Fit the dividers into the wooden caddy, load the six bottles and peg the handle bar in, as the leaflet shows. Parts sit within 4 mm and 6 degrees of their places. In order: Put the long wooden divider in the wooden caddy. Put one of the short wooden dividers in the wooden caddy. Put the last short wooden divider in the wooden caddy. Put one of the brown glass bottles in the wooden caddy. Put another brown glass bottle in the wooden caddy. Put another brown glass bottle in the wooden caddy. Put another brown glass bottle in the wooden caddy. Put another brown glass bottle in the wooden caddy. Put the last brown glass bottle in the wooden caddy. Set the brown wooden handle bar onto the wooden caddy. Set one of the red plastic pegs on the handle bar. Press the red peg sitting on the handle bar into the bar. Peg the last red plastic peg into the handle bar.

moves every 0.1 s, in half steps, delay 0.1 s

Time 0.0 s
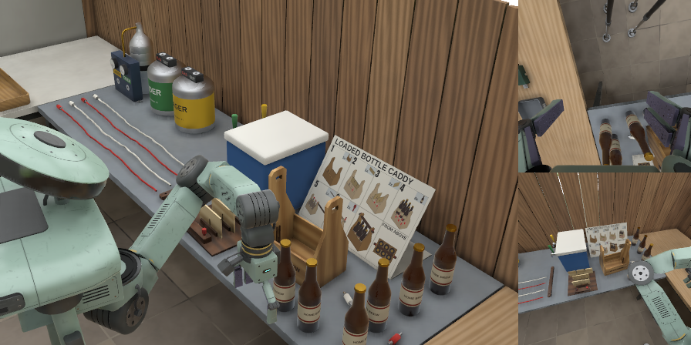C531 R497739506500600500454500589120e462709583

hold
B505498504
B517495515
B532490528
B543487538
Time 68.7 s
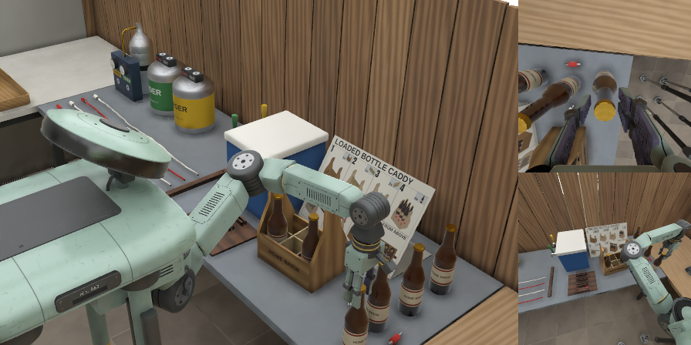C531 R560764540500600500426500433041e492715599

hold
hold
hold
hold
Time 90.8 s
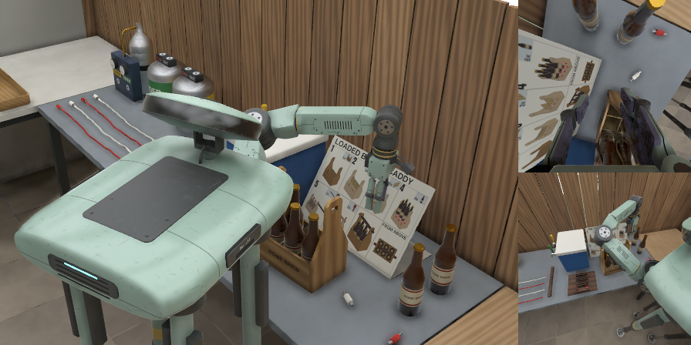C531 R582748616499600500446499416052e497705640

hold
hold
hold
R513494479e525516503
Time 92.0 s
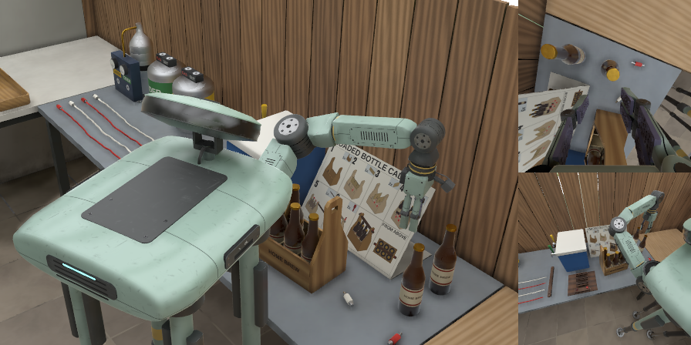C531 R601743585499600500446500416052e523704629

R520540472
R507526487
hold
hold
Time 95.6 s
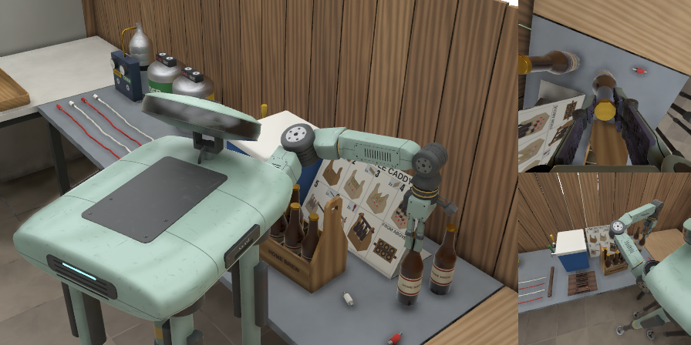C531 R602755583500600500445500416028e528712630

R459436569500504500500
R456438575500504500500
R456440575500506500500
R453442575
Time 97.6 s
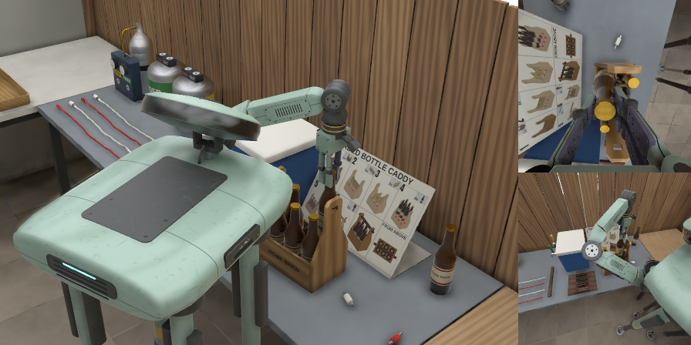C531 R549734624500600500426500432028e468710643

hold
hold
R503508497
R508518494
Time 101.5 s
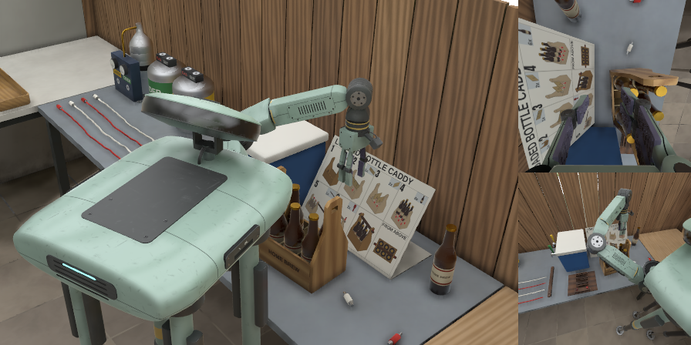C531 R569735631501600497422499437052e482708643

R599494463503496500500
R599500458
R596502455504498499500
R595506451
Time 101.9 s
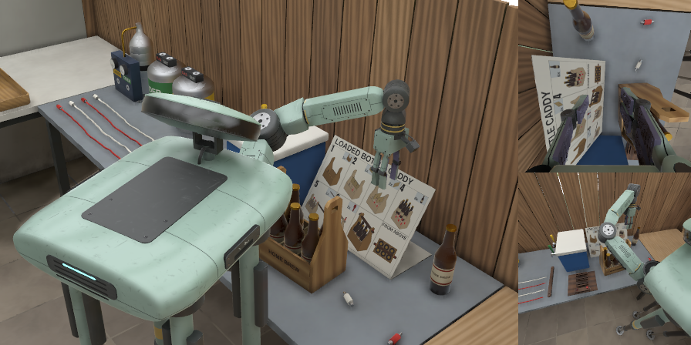C531 R590734623500600498423499436052e504704638

R598510448501498499500
R593514449501496499500
R593518449
R589526451503498500500
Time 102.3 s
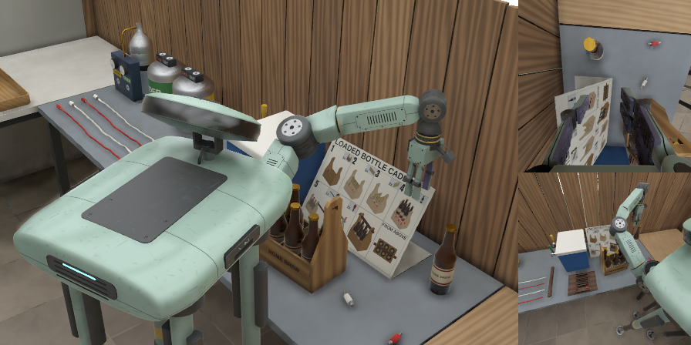C531 R611736612500600499425499434052e525705628

R585538452503498500500
R576550458501496499500
R555552470
R533544482
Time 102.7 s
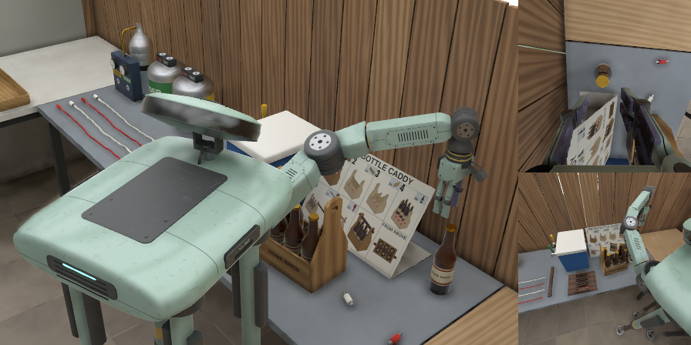C531 R628744602499600500426499433052e542709615

R514526492
hold
R500502500
hold
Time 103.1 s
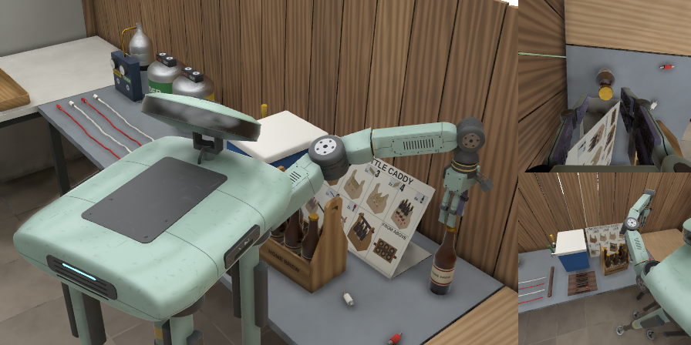C531 R631749601500600500426500433052e545712614

R500504500
R500520497
R499536496
R500546497
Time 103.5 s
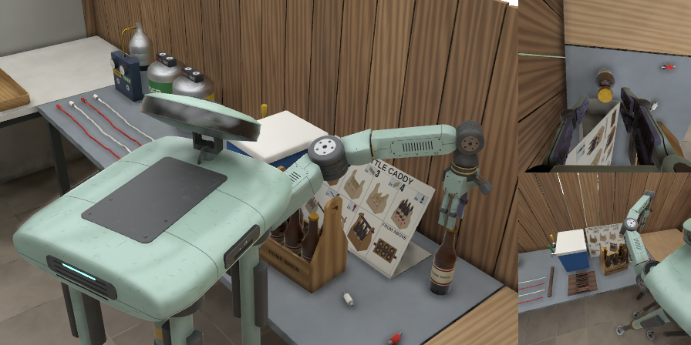C531 R631752600500600500426500433052e545713614

R500546500
R500546500
R500540500
R500524500
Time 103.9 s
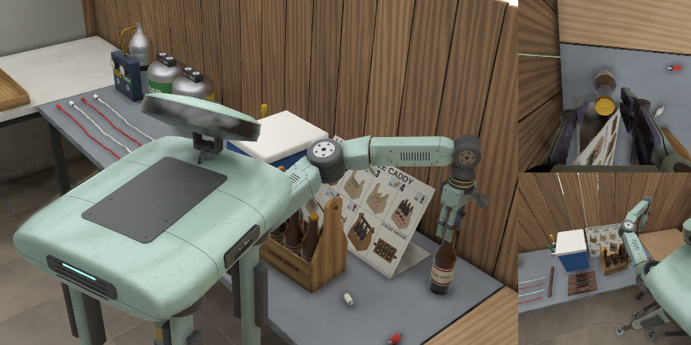C531 R631762600500600500426500433052e544717618

hold
hold
R500498500500500500460
R500500500500500500460
R500500500500500500460
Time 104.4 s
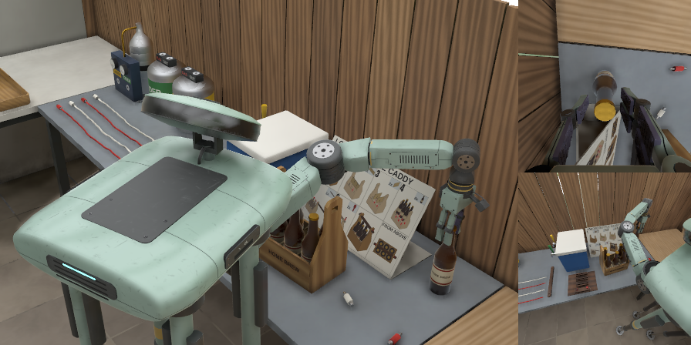C531 R631764600500600500426500433052e544718619

R500500500500500500460
R500500500500500500460
hold
hold
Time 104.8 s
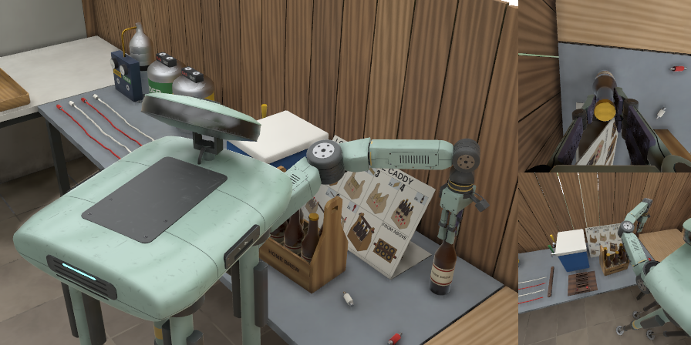C531 R631764600500600500426500433028e544718619

hold
hold
hold
R500480500
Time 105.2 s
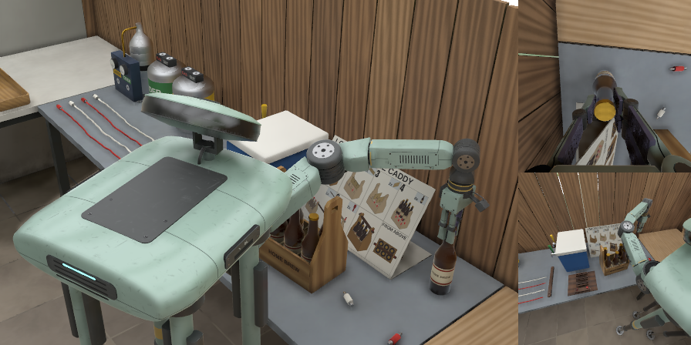C531 R631764600500600500426500433028e544718619

R497462500
R484448499
R469442503
R450434507
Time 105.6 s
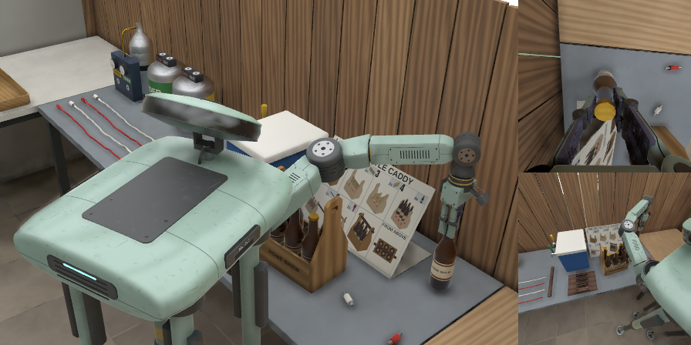C531 R630758600500600500426500433028e543716618

R436424510
R428426515
R425428521
R421436531
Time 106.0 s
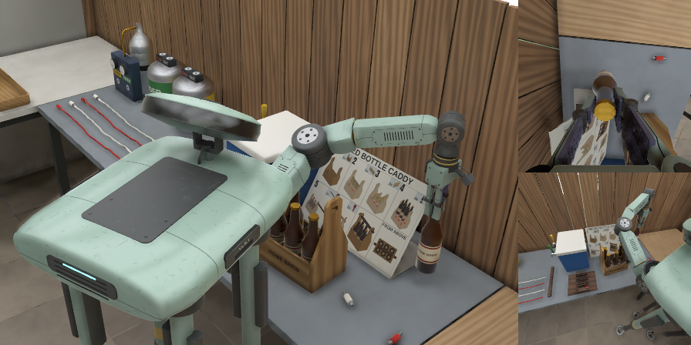C531 R617743602500600500426500433028e533707624

R419442541
R418452551
R419458558
R416464561
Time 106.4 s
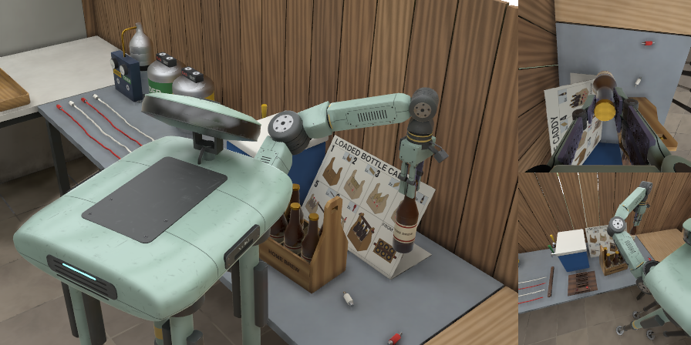C531 R600731611500600500426500433028e517702630

R418468559500498500500
R415472559
R414476558
R409480556
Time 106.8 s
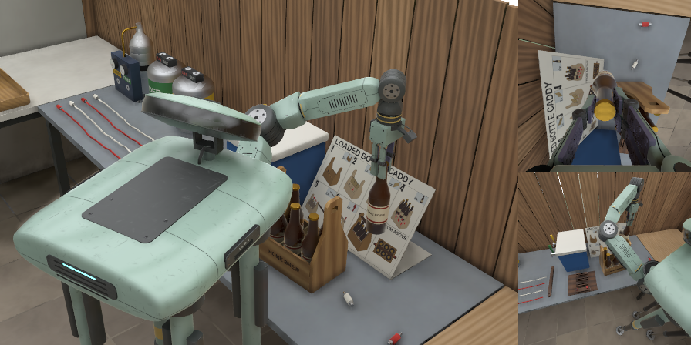C531 R582725624501600500427501432028e500700636

R411482552
R408488552
R405494546499498501500
R411504532e417514504
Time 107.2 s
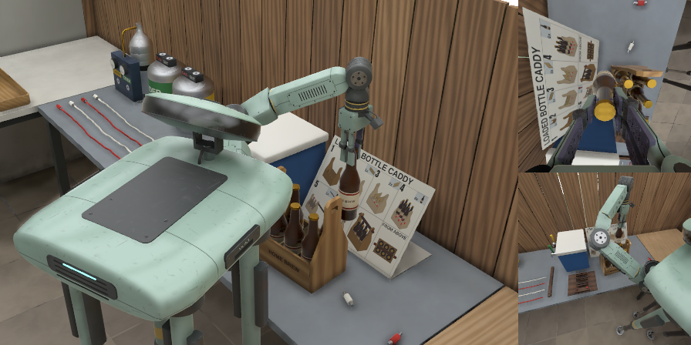C531 R562722636501600500427501432028e481702640

R418514517e418516500
R431530496
R446542477
R465544476500502500500
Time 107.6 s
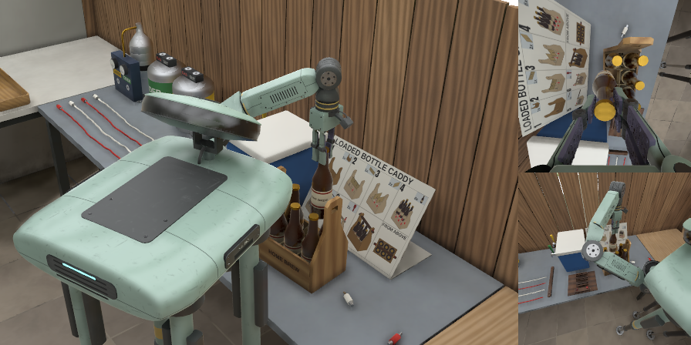C531 R544726639501600500427501431028e463706640

R479540484e465512496
R490522493499500501500e479498493
Re493496496
hold
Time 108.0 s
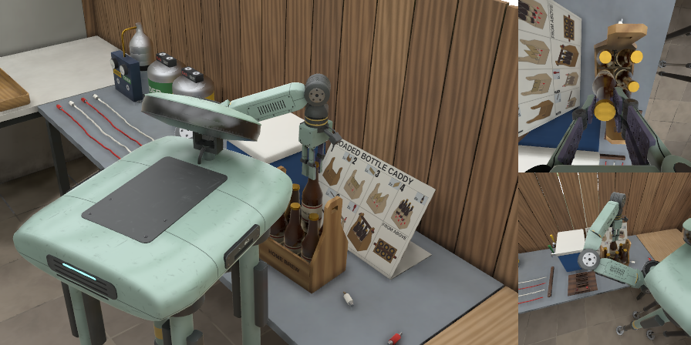C531 R538734636500600500427500432028e455710640

R500496500
R500498500
R500508500
R500520500
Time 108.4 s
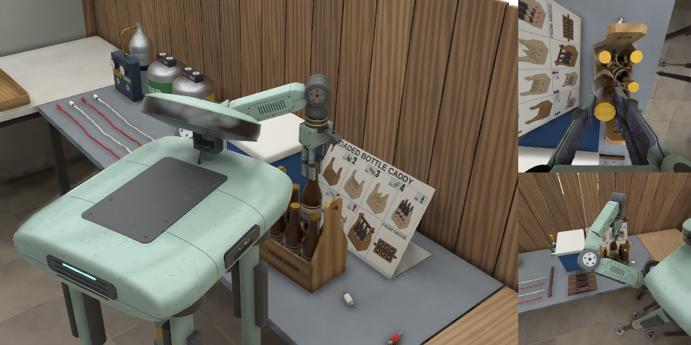C531 R538735636500600500427500432028e455710640

R499526501
R499526501
R500526500
R500528500
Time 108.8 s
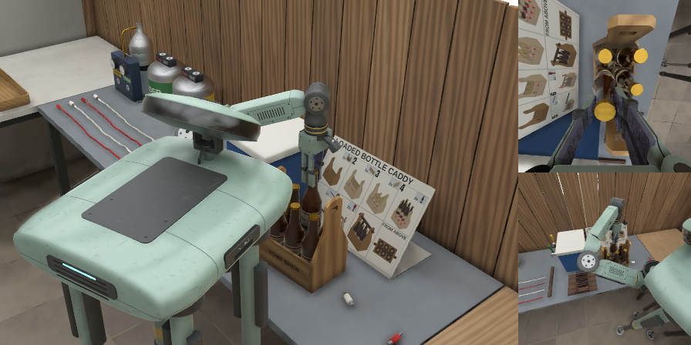C531 R538741636500600500427500432028e454713641

R500540500
R500548500
R500550500
R499550499e486504497
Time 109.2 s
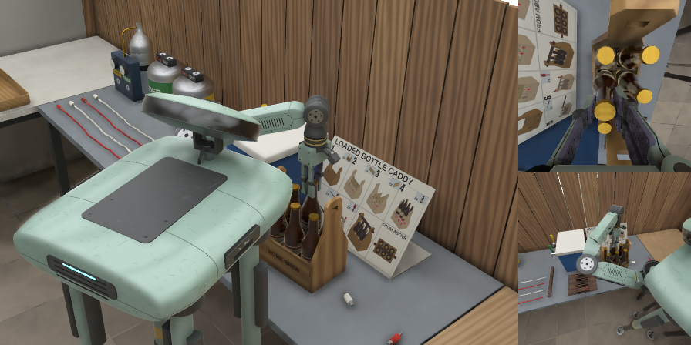C531 R538751636500600500427500432028e452717642

R499538499e486488491
R499526499e489488491
R500520500e496496496
R500516500
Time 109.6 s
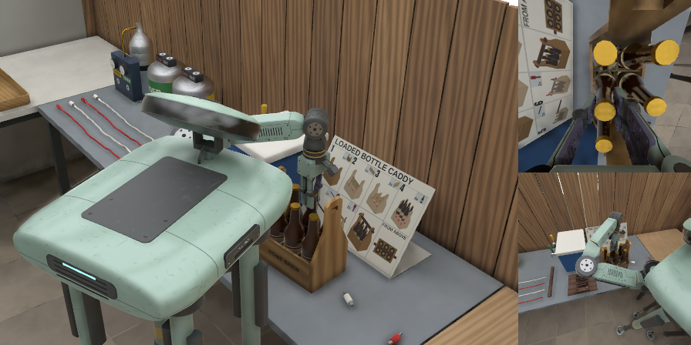C531 R538760636500600500427500432028e450717641

R500506500
hold
hold
R500502500500500500514
hold
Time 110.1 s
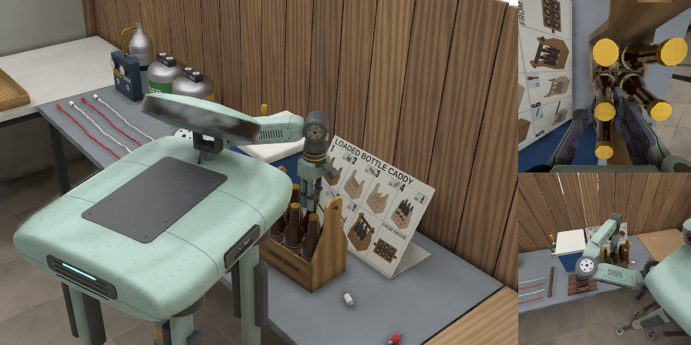C531 R538762636500600500427500432028e449718641

hold
hold
hold
hold
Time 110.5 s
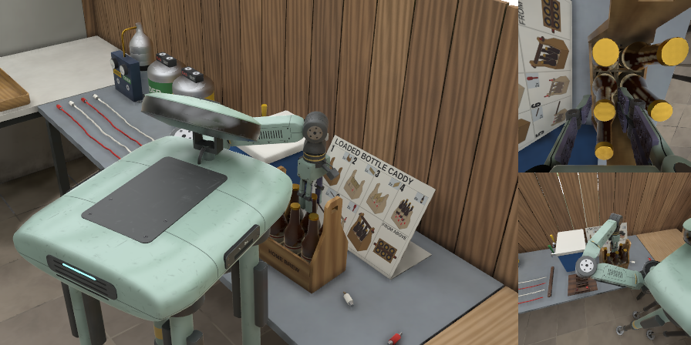C531 R538762636500600500427500432042e449718641

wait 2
R500480500
R500458500500500500504
R497442500
R496438501500496500500
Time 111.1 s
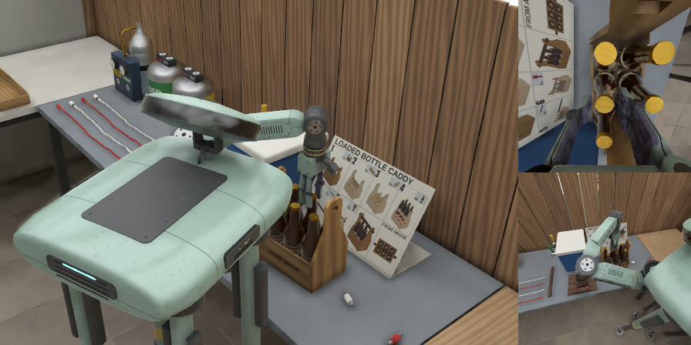C531 R538756636500600500427500432043e450716641

R490442507500484500500
R483450511500474500500
R476456516500468500500
R475458517500464500500
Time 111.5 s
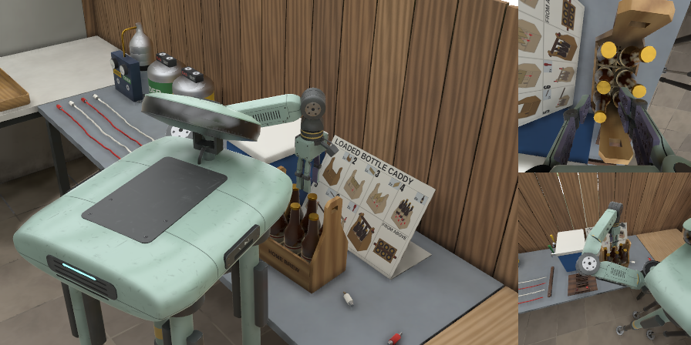C531 R536745637501600500435500424046e449710638

R473464518499464501500
R473468518500464503500
R470472518500462500500
R469478520500462500500
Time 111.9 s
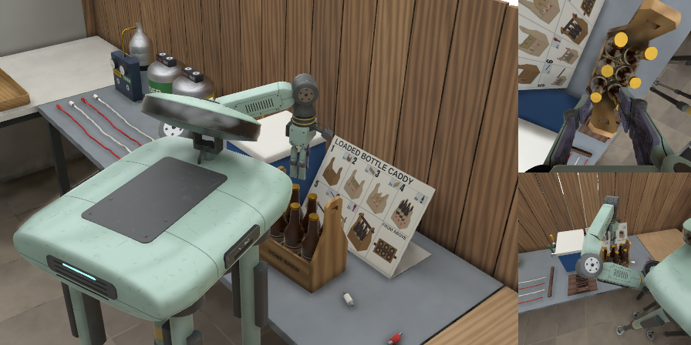C531 R529736642500600500461500408046e445704633

R466482523500462500500
R466486523500464500500
R465490524500464500500
R465492524501462501500e480510494
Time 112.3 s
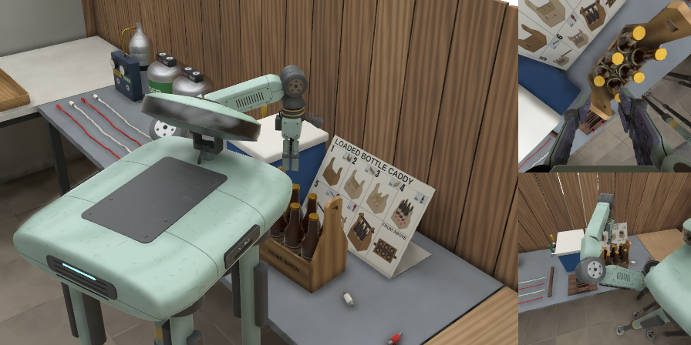C531 R522732646501600500489500401046e439701627

R465496524501464501500e482516499
R463498525500462500500e477508491
R460498525500462500500e477510491
R460500525500464500500e480510491
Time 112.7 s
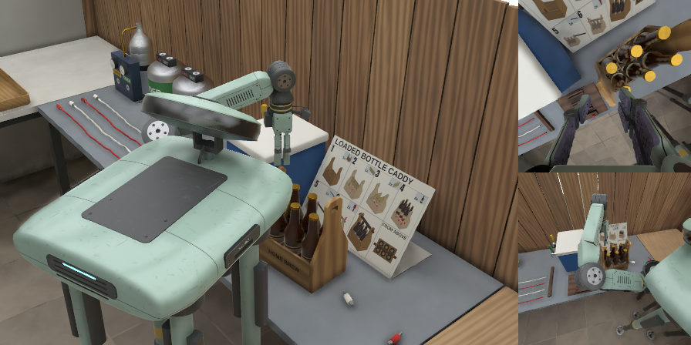C531 R513731652501600500518500402046e434703625

R463504525499464501500e482512493
R462504527499464501500e480506489
R460504525500464500500e479510490
R460504525501462501500e480512491
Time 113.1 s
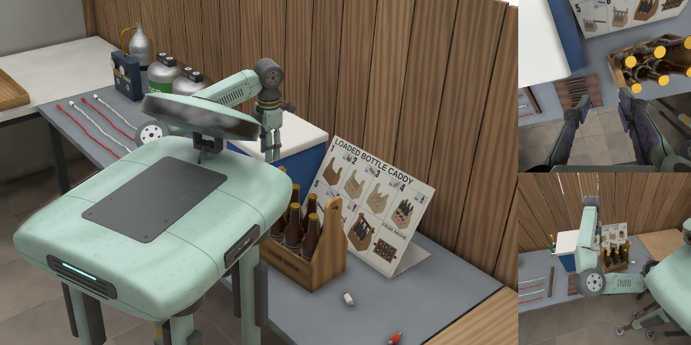C531 R505732658500600500545499411046e429705623

R462506527501464501500
R460508528500462500500e482510490
R460508525500464500500e483512491
R460508525500464500500e483506489
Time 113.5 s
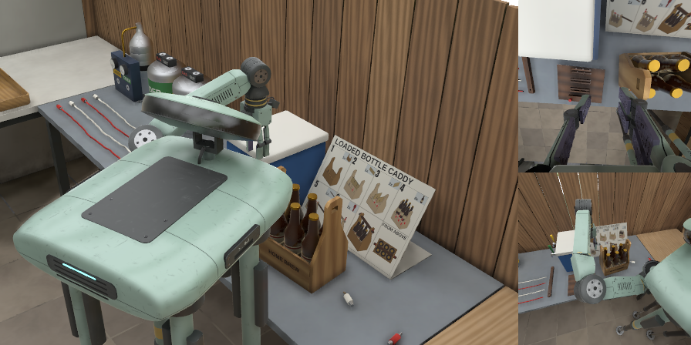C531 R496733664501600500569499427046e425707621

R462508527501464501500
R462510527501462501500
R460512525500462500500e487510493
R460512525500464500500e487516496
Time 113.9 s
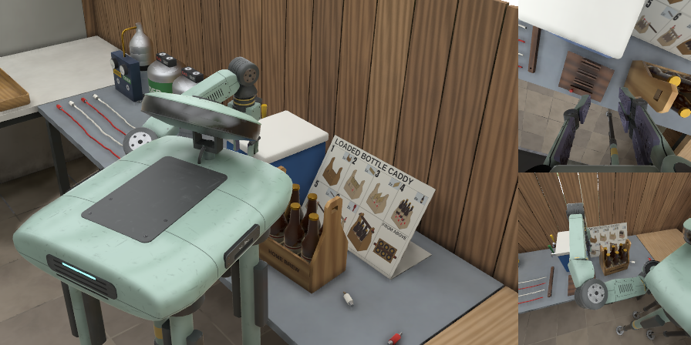C531 R487735669500600500586500449046e422708618

R459514527500462500500
R460512528500462500500
R460512528501464501500
R460514525501464501500
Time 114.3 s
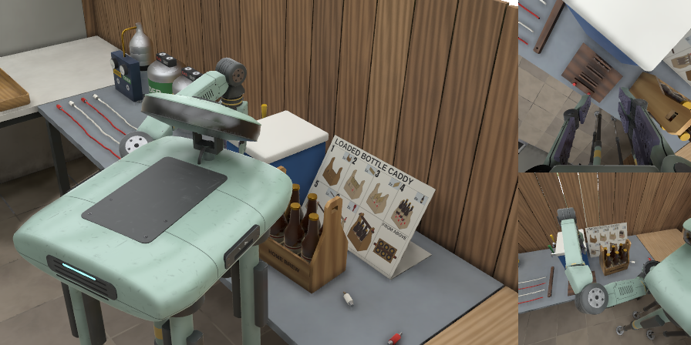C531 R479738675501600500596499473046e419710617

R460516525500462500500
R462516527500464500500
R462516527500464500500
R460516525501464501500
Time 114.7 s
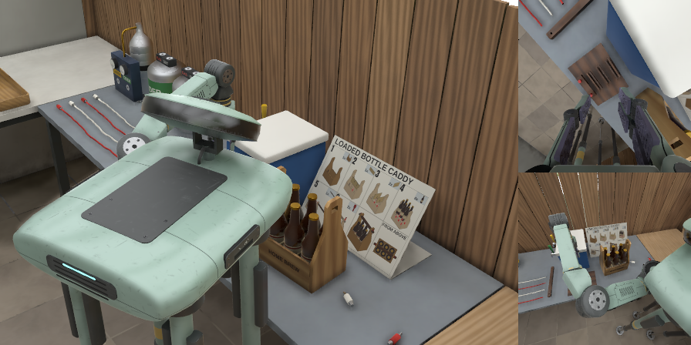C531 R470741681500600500600500504046e417710615

R460516525501462501500
R462516527500462500500
R462518527500462500500
R462518527501464501500
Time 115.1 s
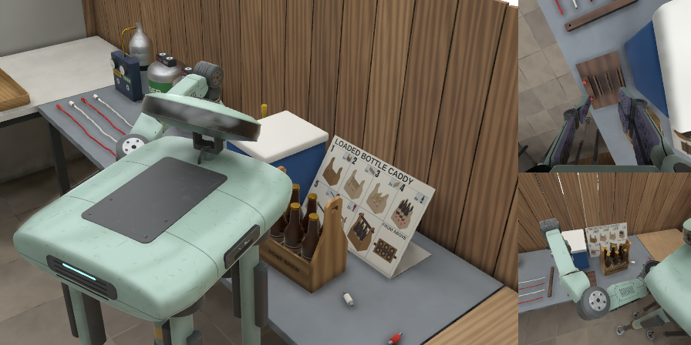C531 R461745687500600500595500532046e416711614

R460520525501464501500
R462520524500464500500
R463520525500464500500
R462520527501462501500
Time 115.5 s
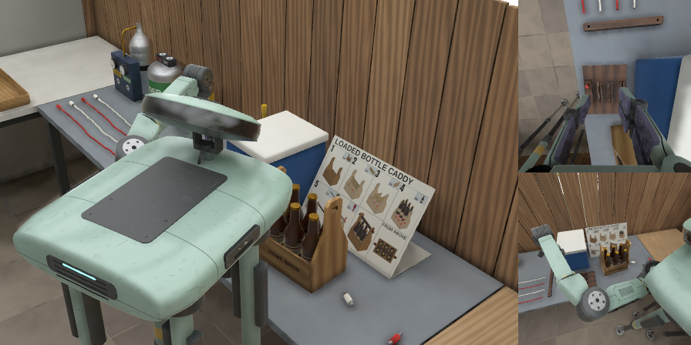C531 R452749693500600500582500557046e415712614

R463520525501462501500
R465522524500464500500
R463522525500464500500
R463522525501464501500
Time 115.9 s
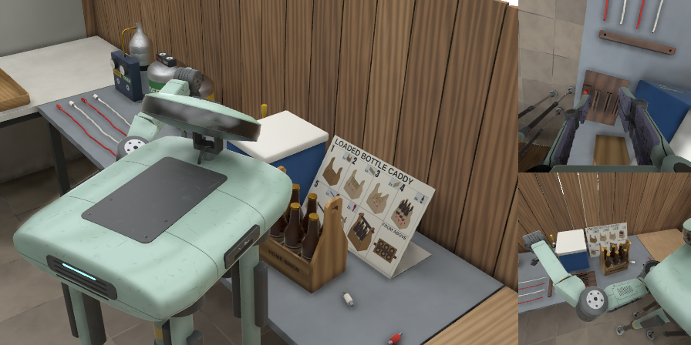C531 R444754698500600499562500578046e416713615

R465524524501464501500
R465524524501462499500
R465526524501462499500
R465526524501464501500
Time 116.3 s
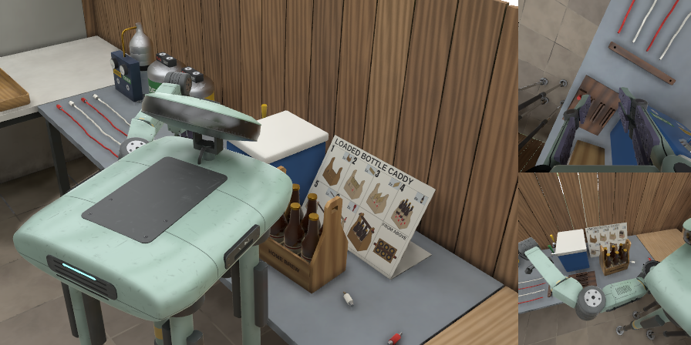C531 R436759704500600500537500593046e416715617

R466528523501464501500
R466530523500462500500
R467532521500462500500
R469534523501464501500
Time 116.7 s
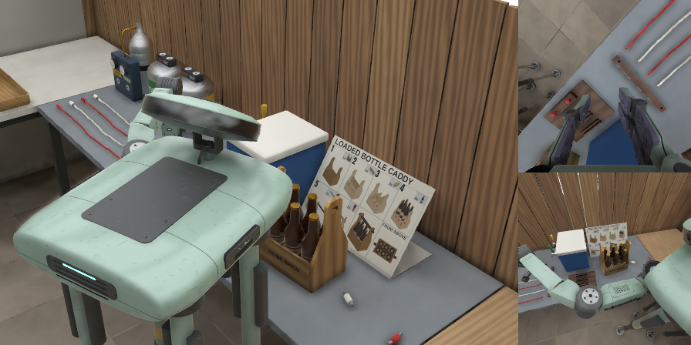C531 R429765708500600500513500599046e417718620

R470534521501464501500
R472538520500462500500
R473540518500464500500
R473544518501464501500
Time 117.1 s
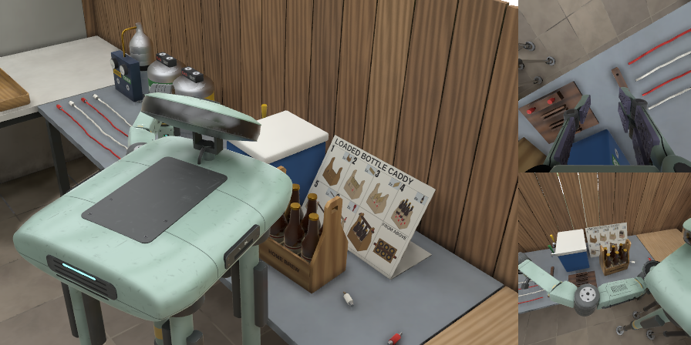C531 R422774713500600500481500598046e419723623

R476546516501464501500
R479548516500464500500
R476552516500464500500
R477552517501466501500
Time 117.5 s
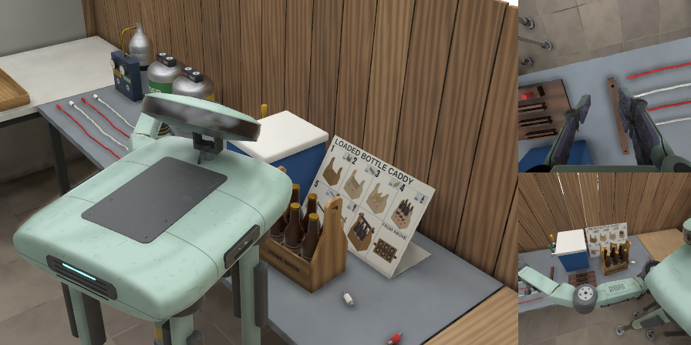C531 R417785717500600500454500589046e420728626

R483548511501474501500
R489542508500480500500
R493526504
R499508501
